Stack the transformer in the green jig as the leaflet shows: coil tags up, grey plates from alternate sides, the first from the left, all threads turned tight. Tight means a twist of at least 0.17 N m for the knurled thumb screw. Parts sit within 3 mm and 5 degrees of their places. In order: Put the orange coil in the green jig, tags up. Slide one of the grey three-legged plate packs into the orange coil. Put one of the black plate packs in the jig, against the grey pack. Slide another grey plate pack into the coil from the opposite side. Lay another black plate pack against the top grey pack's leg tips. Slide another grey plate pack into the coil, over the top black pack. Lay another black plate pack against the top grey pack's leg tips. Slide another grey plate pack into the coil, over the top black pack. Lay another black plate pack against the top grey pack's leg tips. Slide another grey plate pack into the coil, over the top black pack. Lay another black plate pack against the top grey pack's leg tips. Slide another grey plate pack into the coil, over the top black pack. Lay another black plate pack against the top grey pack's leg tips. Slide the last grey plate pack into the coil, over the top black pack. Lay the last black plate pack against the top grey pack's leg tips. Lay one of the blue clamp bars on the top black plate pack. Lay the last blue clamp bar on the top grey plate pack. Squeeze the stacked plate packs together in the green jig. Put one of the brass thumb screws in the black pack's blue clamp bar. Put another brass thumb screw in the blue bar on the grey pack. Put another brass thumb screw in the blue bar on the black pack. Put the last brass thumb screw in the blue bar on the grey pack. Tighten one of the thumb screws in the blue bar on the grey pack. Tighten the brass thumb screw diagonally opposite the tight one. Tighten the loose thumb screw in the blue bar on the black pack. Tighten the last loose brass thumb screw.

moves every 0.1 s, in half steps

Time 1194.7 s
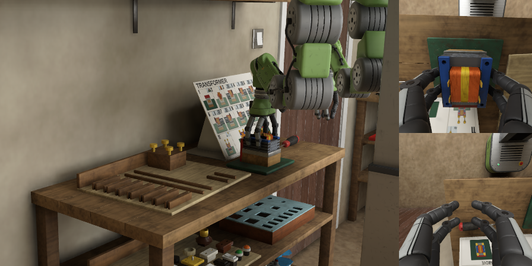C513 R625602775500600500441500419022t518481647i518519647m482519647r482481646e629561701 L558614716500600499441500420084t519550647i518450647m482450647r482549647e567560640

Lt500503500i500497500m500497500
hold
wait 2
L501498497
L501494497
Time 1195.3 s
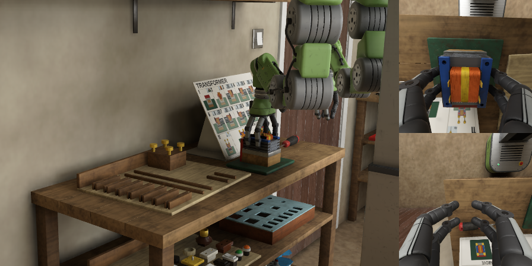C513 R625602775500600500441500419022t518481647i518519647m482519647r482481646e629561701 L558614716500600499441500420089t519552647i518447647m482447647r482552647e567560640

L501490497
L501488497503500501500
L501486497
L501488497
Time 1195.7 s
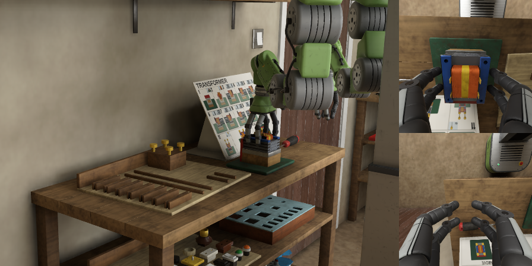C513 R625602775500600500441500419022t518481647i518519647m482519647r482481646e629561701 L558611716500600501440501420089t519552647i518447647m482447647r482552647e567559640

L500492496
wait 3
L501498497
hold
hold
Lt500493500i500505500m500505500r500495500
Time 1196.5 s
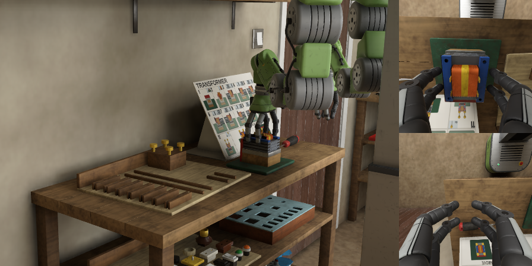C513 R625602775500600500441500419022t518481647i518519647m482519647r482481646e629561701 L558611716500600500441500420089t519552647i518447647m482447647r482552647e567559640

hold
Lt500495500i500505500m500505500r500495500
Lt500499500i500505500m500505500r500495500
Li500505500m500505500r500495500
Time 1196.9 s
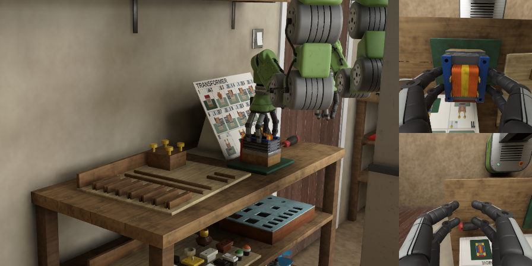C513 R625602775500600500441500419022t518481647i518519647m482519647r482481646e629561701 L558611716500600500440500420079t519546647i518452647m482452647r482547647e567559640

Lt500499500i500500501m500501500
Lt500498500i500499500r500499500
Lt500497500
Lt500499500i500504500m500505500r500496500
Lt500493499i500515499m500515499r500486499
Lt500486499i500524498m500525498r500477497
Lt500483498i500525497m500527497r500474496
Lt500484498
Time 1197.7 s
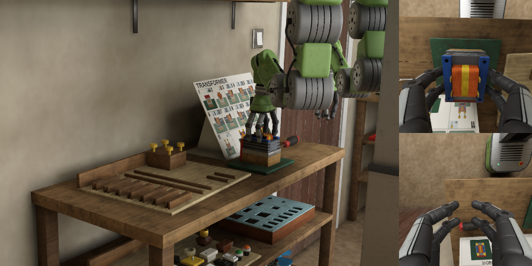C513 R625602775500600500441500419022t518481647i518519647m482519647r482481646e629561701 L558611716500600500440500420074t519544646i518454647m482454646r482544646e567559640

Lm500525497
Lt500485498i500523497m500524497r500476496
Lt500486499i500521498m500523498r500477497
Lt500487499m500522498r500478497
Lt500493499i500512499m500512499r500488499
Lt500499500i500501500m500501500r500499500
Lt500501500i500499500m500499500r500501500
Lt500501500i500499500m500499500r500501500
Lt500502500i500499500m500499500r500502500
Lt500502500i500498500m500498500r500502500
Lt500507500i500493500m500493500r500507500
Lt500506500i500494500m500494500r500506500
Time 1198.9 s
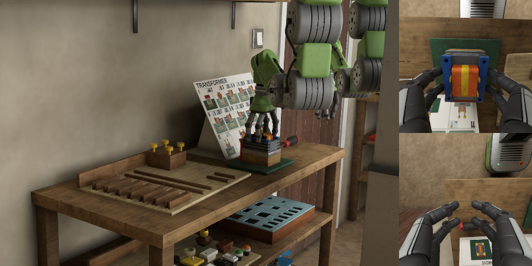C513 R625602775500600500441500419022t518481647i518519647m482519647r482481646e629561701 L558611716500600500441500420084t519549647i518449647m482449647r482549646e567559640

Li500498500m500498500
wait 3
L501498497
L501494497
L501488497
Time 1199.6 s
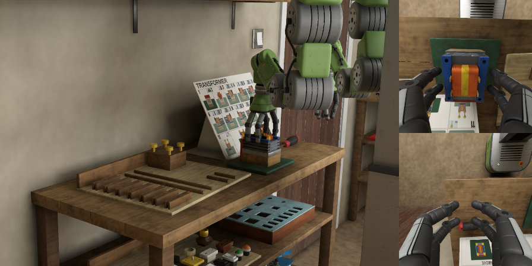C513 R625602775500600500441500419022t518481647i518519647m482519647r482481646e629561701 L558610716500600501441500420090t519553647i518447647m482447647r482553646e567559640

L501480497
L501472497
L501466497
L501468497498500501500
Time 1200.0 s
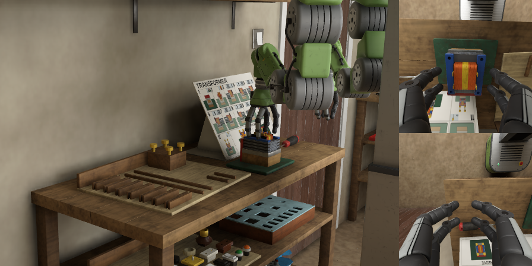C513 R625602775500600500441500419022t518481647i518519647m482519647r482481646e629561701 L558605716500600501441501420090t519553647i518447647m482447647r482553646e567556640

L501476497
L499486498
L499492498
hold
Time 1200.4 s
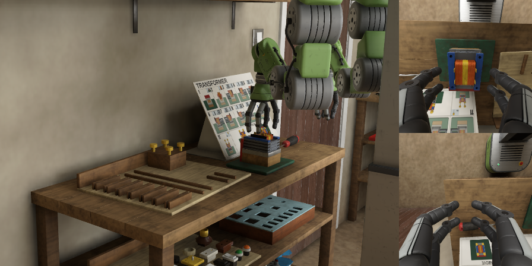C513 R625602775500600500441500419022t518481647i518519647m482519647r482481646e629561701 L558601716500600500440500420090t519553647i518447647m482447647r482553646e567554641

L501498497
hold
hold
L496490497500506500500t500492500i500505500m500505500r500494500
L488478495500516500500t500487500i500511500m500511500r500489500
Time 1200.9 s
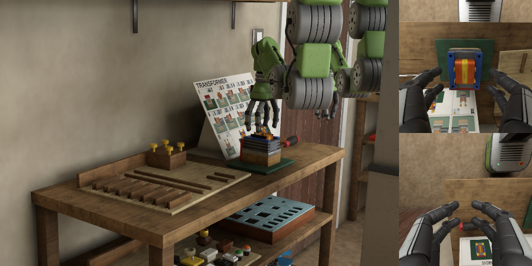C513 R625602775500600500441500419022t518481647i518519647m482519647r482481646e629561701 L557600716500600500438500422083t519548647i518450647m482450647r482550646e567553641

L472470494502526499500t500488500i500512500m500512500r500487500
L457468491502538499500i500512500m500512500r500488500
L437474487500548500500i500512500m500512500r500488500
L421484487498554501500t500497500i500512500m500512500r500488500
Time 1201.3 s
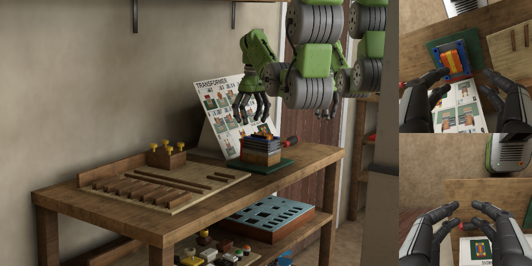C513 R625602775500600500441500419022t518481647i518519647m482519647r482481646e629561701 L546594715500600500416500445059t519539647i518465647m482465647r482534646e563552641

L412496487500558500500t500492500i500511500m500511500r500490500
L410508486500558500500t500488500i500505500m500505500r500495500
L410518483501558502500t500496500m500501500r500499500
L410524483501558502500t500496499i500509498m500509498r500491498
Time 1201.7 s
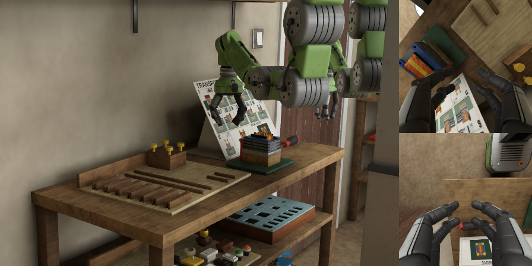C513 R625602775500600500441500419022t518481647i518519647m482519647r482481646e629561701 L526597712501600500401501487042t519530647i518472647m482472647r482528646e555554643

L411526485501558502500t500498500i500502500m500502500r500498500
L411526485501558502500t500495499i500505499m500505499r500495499
L411528485501558502500t500489498i500512497m500512497r500488497
L414526486501556502500t500499500i500499500m500500501r500501500
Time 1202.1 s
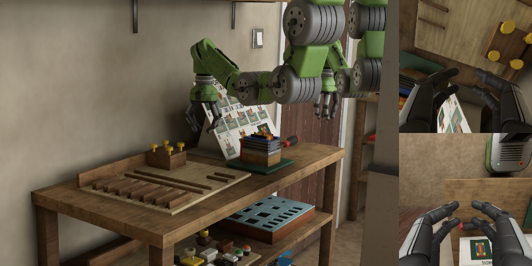C513 R625602775500600500441500419022t518481647i518519647m482519647r482481646e629561701 L506603709501600499405501531024t519522645i518482645m482482645r482518644e545559645

L421524487503550501500t500502501i500495501m500495501r500506501
L435520488503544501500i500492502m500492502r500508502
L454512490501532502500r500504501
L472506494501520502500
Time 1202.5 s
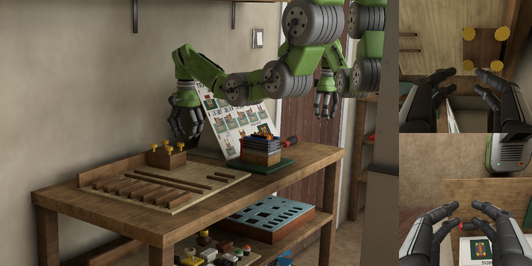C513 R625602775500600500441500419022t518481647i518519647m482519647r482481646e629561701 L493607707501600499418502557035t519526646i518475646m482475647r482525646e537559646

L487504496
L498500496501502502500
hold
hold
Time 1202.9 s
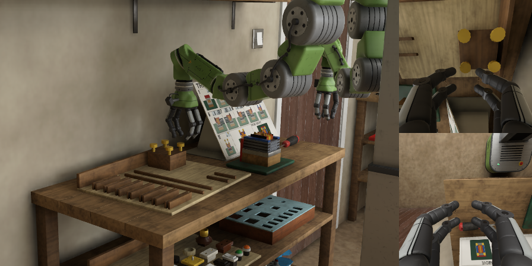C513 R625602775500600500441500419022t518481647i518519647m482519647r482481646e629561701 L492608707501600500419501559035t519526646i518474647m482474647r482525646e536559646

hold
L501504497
L501508497501500502500
L501512497
L501516497
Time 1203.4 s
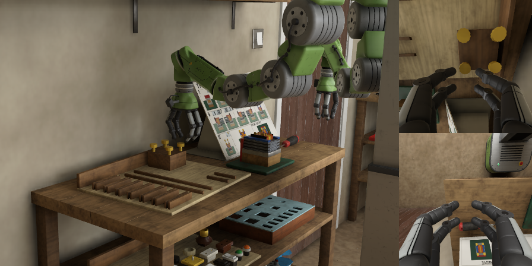C513 R625602775500600500441500419022t518481647i518519647m482519647r482481646e629561701 L492609707500600500419500559035t519526646i518474647m482474647r482525646e537561646

L501518497
L501518497
L501514497
L501508497
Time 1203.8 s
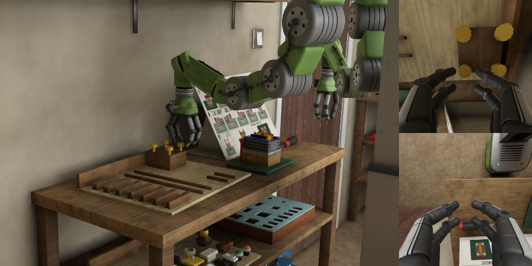C513 R625602775500600500441500419022t518481647i518519647m482519647r482481646e629561701 L492614707500600500419500559035t519526646i518474647m482474647r482525646e537562645

L501502497
hold
hold
Lt500495500i500505500m500506500r500495500
Lt500489500i500511500m500511500r500489500
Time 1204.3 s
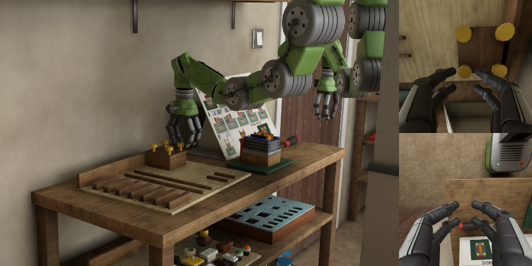C513 R625602775500600500441500419022t518481647i518519647m482519647r482481646e629561701 L492614707500600500419500559034t519525646i518475647m482475647r482525646e537562645

Lt500497499i500505499m500505499r500495499
Lt500490497i500516495m500516495r500485495
Lt500483492i500526488m500524488r500476489
Lt500478490i500530485m500528485r500473486
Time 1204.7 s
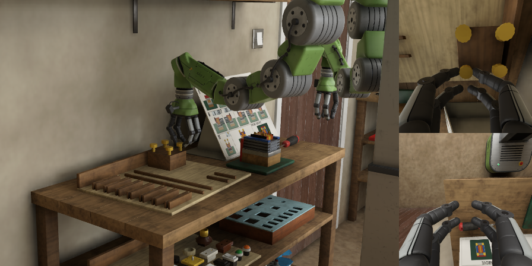C513 R625602775500600500441500419022t518481647i518519647m482519647r482481646e629561701 L492614707500600500419500559020t519518646i518483646m482493642r482507642e537562645

Lm500517491r500483491
Lt500478490i500530485m500517491r500483491
Lt500478491r500483492
hold
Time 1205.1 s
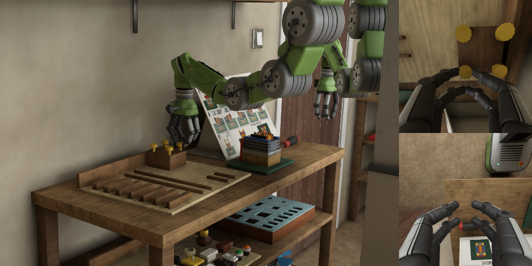C513 R625602775500600500441500419022t518481647i518519647m482519647r482481646e629561701 L492614707500600500419500559019t519517645i518483646m482495641r482505641e537562645

hold
L501490497
L501480497
L501466497
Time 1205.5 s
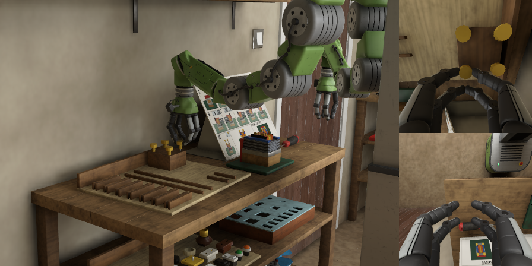C513 R625602775500600500441500419022t518481647i518519647m482519647r482481646e629561701 L492612708500600500419500559018t519517646i518483646m482495641r482505642e537562645

L502454495
L500442496
L501436497500498500500
L507428501500490500500
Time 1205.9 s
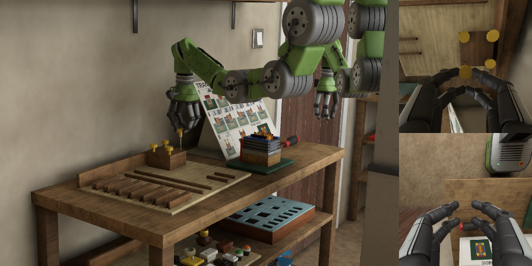C513 R625602775500600500441500419022t518481647i518519647m482519647r482481646e629561701 L492600707500600501419499558018t519517646i518483646m482495641r482505642e536557646

L515426503500478500500
L532430510500464500500
L549442517499452498500
L569458525499444498500
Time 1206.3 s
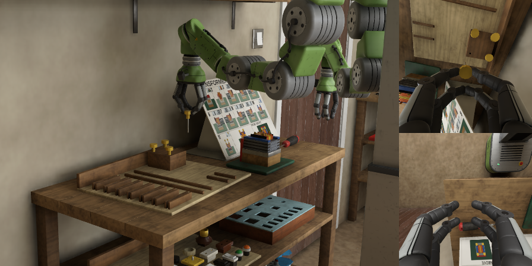C513 R625602775500600500441500419022t518481647i518519647m482519647r482481646e629561701 L499586710499600501407499536018t519517646i518483646m482495641r482505642e539547648

L584472531500436500500
L592488534500434500500
L594500535499434498500
L594508535499434498500
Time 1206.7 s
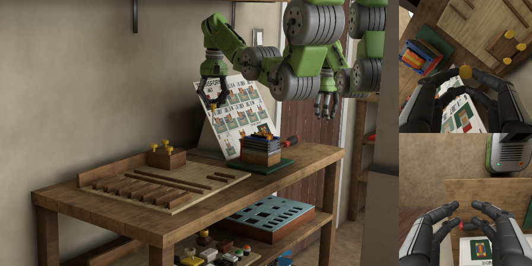C513 R625602775500600500441500419022t518481647i518519647m482519647r482481646e629561701 L518583718499600500401499487018t519517646i518483646m482495641r482505642e549541650

L592512536499434498500
Re499502503 L592512536502434499500e540478516
L592512534502436499500e538488517
L583512530502442499500e532502519
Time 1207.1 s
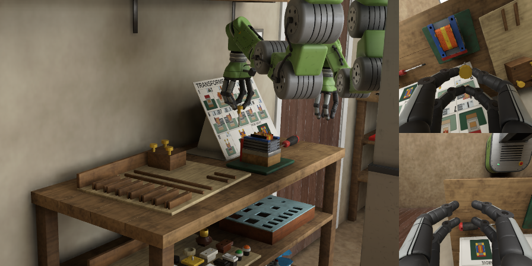C513 R625602775500600500441500419022t518481647i518519647m482519647r482481646e629561701 L538586727499600499419499441018t519517646i518483646m482495641r482505642e558538653

L571510524502452499500
L548504516500466500500
L531504509500478500500
L515500503502488499500
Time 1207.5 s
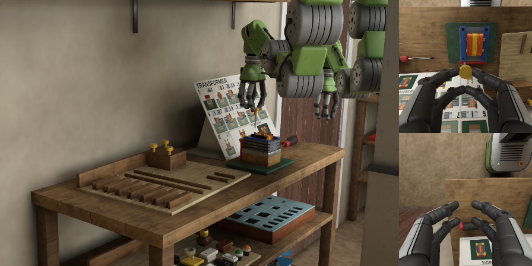C513 R625602775500600500441500419022t518481647i518519647m482519647r482481646e629561701 L550588731499600499439499421018t519517646i518483646m482495641r482505642e563537656

Le500506504
hold
hold
hold
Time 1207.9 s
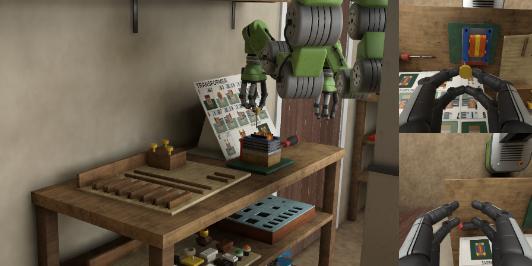C513 R625602775500600500441500419022t518481647i518519647m482519647r482481646e629561701 L551588732499600500441499420018t519517646i518483646m482495641r482505642e563538656

hold
L500500496
L501502493
L501504493
L501506493
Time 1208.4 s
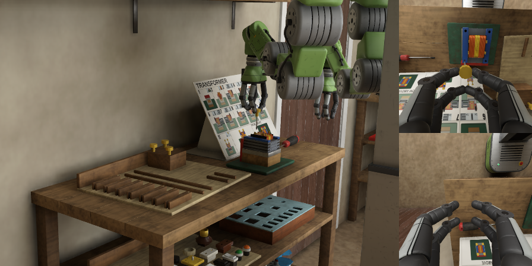C513 R625602775500600500441500419022t518481647i518519647m482519647r482481646e629561701 L551589731499600500441499420018t519517646i518483646m482495641r482505642e563538656

L502504495
L502502495
hold
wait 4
L501500497
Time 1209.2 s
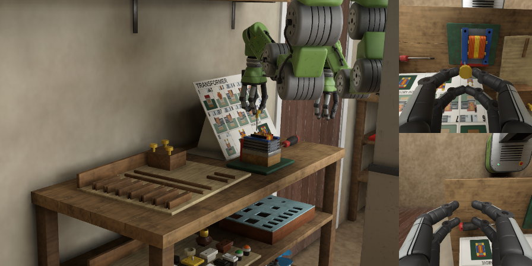C513 R625602775500600500441500419022t518481647i518519647m482519647r482481646e629561701 L551590731499600500441499420018t519517646i518483646m482495641r482505642e563539655

L501502497
L501504497
L500506496
L500510496
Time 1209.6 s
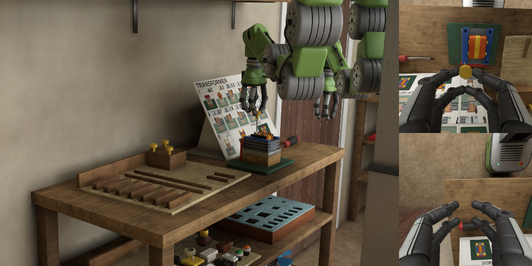C513 R625602775500600500441500419022t518481647i518519647m482519647r482481646e629561701 L551591731499600500441499420018t519517646i518483646m482495641r482505642e563540655

L500510496
L501510497
L501510497
L501508497
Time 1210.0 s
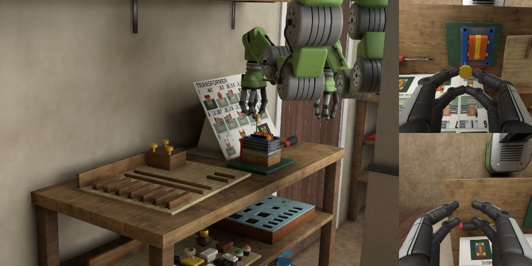C513 R625602775500600500441500419022t518481647i518519647m482519647r482481646e629561701 L551594731499600499440499420018t519517646i518483646m482495641r482505642e563541655

L501508497
L501508497
L501510497
L500510496
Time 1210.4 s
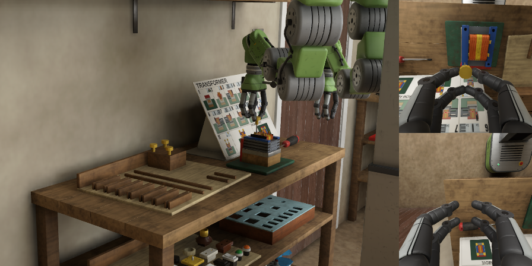C513 R625602775500600500441500419022t518481647i518519647m482519647r482481646e629561701 L551596731499600500441499420018t519517646i518483646m482495641r482505642e563543655

L500510496
L501508497
L501510497
L501510497
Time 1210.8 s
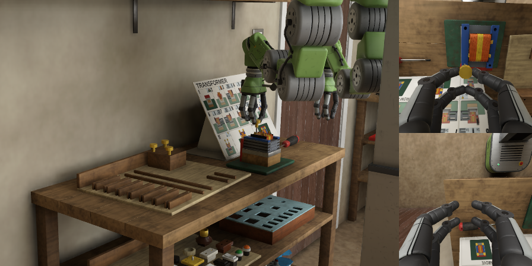C513 R625602775500600500441500419022t518481647i518519647m482519647r482481646e629561701 L551598731499600500440499420018t519517646i518483646m482495641r482505642e563544655

L500510496
L500508496
L500508496
L501508497
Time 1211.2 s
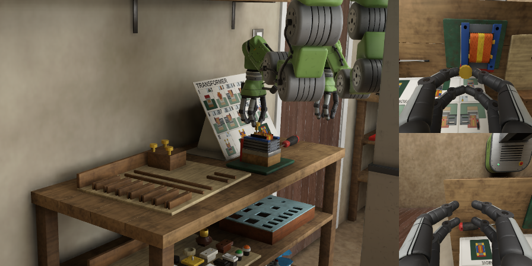C513 R625602775500600500441500419022t518481647i518519647m482519647r482481646e629561701 L551601731499600500441499420018t519517646i518483646m482495641r482505642e563545655

L501508497
L501504497
hold
hold
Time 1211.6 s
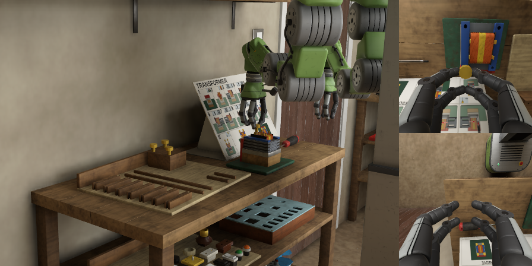C513 R625602775500600500441500419022t518481647i518519647m482519647r482481646e629561701 L551602731499600500441499420018t519517646i518483646m482495641r482505642e563546655

hold
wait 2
L501500497t500485494i500520492m500512494r500489494
Lt500496499i500505499m500503499r500497499
Lt500501500i500499500m500499500r500501500
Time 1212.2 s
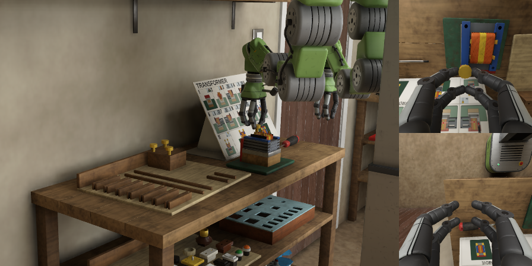C513 R625602775500600500441500419022t518481647i518519647m482519647r482481646e629561701 L551602731499600500441499420020t519517646i518481646m482494642r482506642e563546655

Lt500502500m500499500r500501500
Lt500502500i500500499m500499500r500501500
Lt500503500i500500499m500498500r500502500
Lt500507500i500495499m500489501r500511501
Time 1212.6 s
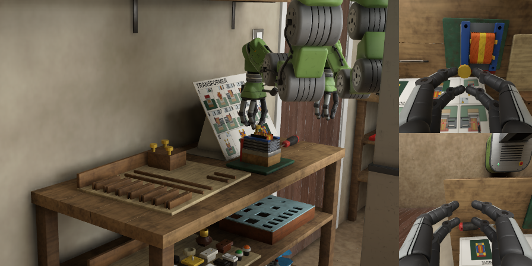C513 R625602775500600500441500419022t518481647i518519647m482519647r482481646e629561701 L551603731499600500441499420027t519520646i518478646m482491642r482508642e563546655

L500498496i500494500m500486503r500514503
Li500494500m500487503r500513503
Li500499501m500491503r500509503
L501496497
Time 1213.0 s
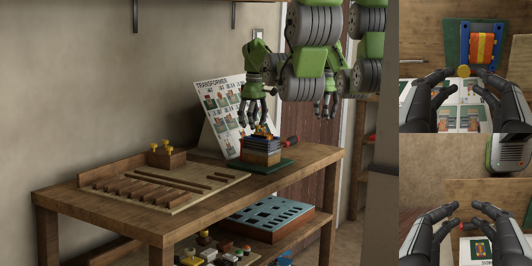C513 R625602775500600500441500419022t518481647i518519647m482519647r482481646e629561701 L551602731499600500441499420037t519526646i518473646m482477646r482523646e563546655

L501492497m500497501r500503501
L501486497
L501482497r500502500
L501480497m500499500r500501500
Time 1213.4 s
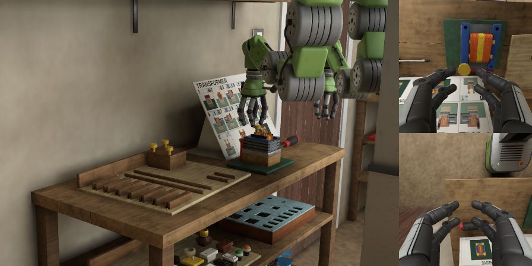C513 R625602775500600500441500419022t518481647i518519647m482519647r482481646e629561701 L551600731499600500441499420036t519526646i518474647m482475646r482525646e563545655

L500482496
L500486496
hold
hold
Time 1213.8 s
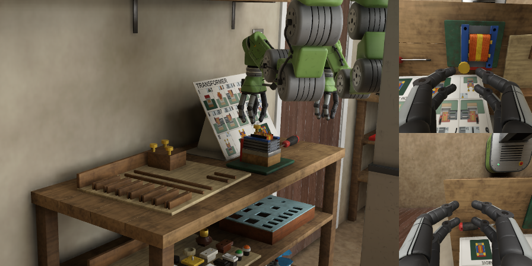C513 R625602775500600500441500419022t518481647i518519647m482519647r482481646e629561701 L551597731499600500441499420036t519526646i518474647m482474646r482526646e563543655

hold
L501498497
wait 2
L491492496500508500500
L480486492500518500500
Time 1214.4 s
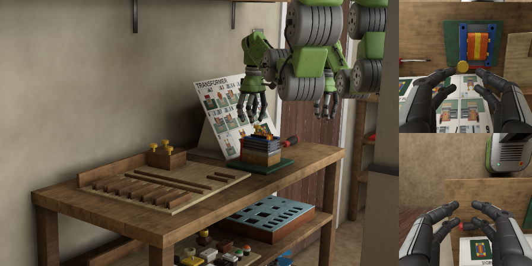C513 R625602775500600500441500419022t518481647i518519647m482519647r482481646e629561701 L550596731499600500437499422036t519526646i518474647m482474646r482526646e563543655

L461482489500532500500
L442484483500544500500
L422488479500556500500
L409494477500564500500
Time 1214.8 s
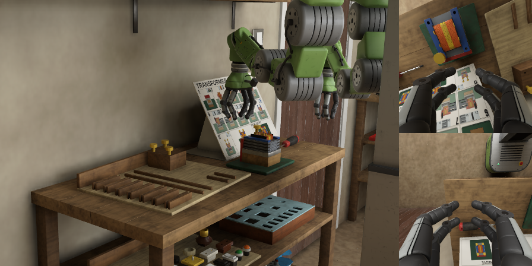C513 R625602775500600500441500419022t518481647i518519647m482519647r482481646e629561701 L535594727500600500413499450036t519526646i518474647m482474646r482526646e557544654

L402498476500568500500
L402504476500568500500
L402510476500568500500
L404512475500568500500
